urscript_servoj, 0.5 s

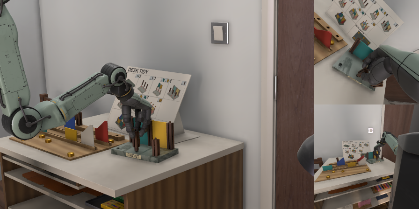R joints -31 2 112 10 -79 -17, 471 299 93, 1 -2 -100, 65 76 -1, 15, tips 20 38 148, 31 72 149, 8 72 149, -14 51 67. Torso joints 731. Base. Camera 451 -1491 581, 6 98 -21, 100 -6 -4
servoj([-0.5464, 0.0363, 1.9547, 0.1758, -1.3784, -0.2979])
rq_move(223)
set_thumb([0.020, 0.038, 0.148])
set_index([0.031, 0.072, 0.149])
set_middle([0.008, 0.072, 0.149])
set_ring([-0.014, 0.051, 0.067])
set_torso([0.731])
set_base([0.000, 0.000, 0.0000])

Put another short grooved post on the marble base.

servoj([-0.5518, 0.0302, 1.9247, 0.1662, -1.3464, -0.2940])
rq_move(254)
set_thumb([0.021, 0.053, 0.143])
set_index([0.030, 0.063, 0.147])
set_middle([0.008, 0.065, 0.147])
set_base([0.000, 0.000, -0.0001])
